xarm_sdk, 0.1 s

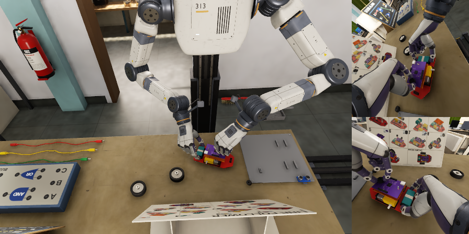R 380 -60 25, 17 51 -84, 96 -27 3, 33, tips 21 14 124, 16 81 125, 6 44 73, -10 40 65, -22 40 58. L 413 31 69, -1 3 -100, -38 92 3, 4, tips 14 -34 124, 16 -61 125, 6 -45 70, -10 -41 62, -22 -40 56. Base. Camera 932 -108 771, -72 -5 -70, -1 100 -7
right.set_servo_cartesian([380.5, -60.2, 24.6, 178.1, -32.4, 75.2])
right.set_gripper_position(293)
right.move_thumb(20.7, 14.4, 123.9)
right.move_index(15.8, 81.3, 124.8)
right.move_middle(6.1, 43.7, 73.2)
right.move_ring(-9.6, 40.0, 65.1)
right.move_little(-21.6, 39.7, 58.5)
left.set_servo_cartesian([412.6, 30.9, 69.0, 178.4, 0.3, -157.4])
left.set_gripper_position(38)
left.move_thumb(14.5, -33.7, 123.9)
left.move_index(16.1, -61.4, 125.3)
left.move_middle(6.4, -44.7, 70.1)
left.move_ring(-9.8, -41.3, 62.2)
left.move_little(-21.5, -40.5, 56.1)
base.move(0.0, 0.0, 0.0)

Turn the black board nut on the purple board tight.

right.set_servo_cartesian([378.5, -60.7, 14.7, 179.3, -31.7, 74.8])
right.set_gripper_position(281)
right.move_thumb(15.1, 15.4, 123.9)
right.move_index(15.4, 79.0, 125.0)
right.move_middle(6.1, 43.7, 72.5)
right.move_ring(-9.6, 40.0, 65.3)
right.move_little(-21.5, 39.7, 58.5)
left.set_servo_cartesian([413.8, 31.1, 68.5, 178.3, 0.3, -157.4])
left.set_gripper_position(0)
left.move_thumb(10.5, -45.7, 120.9)
left.move_index(20.1, -50.4, 122.3)
left.move_middle(6.4, -44.7, 70.2)
left.move_ring(-9.9, -41.2, 61.5)
left.move_little(-21.3, -40.5, 56.1)
base.move(0.0, 0.1, 0.0)
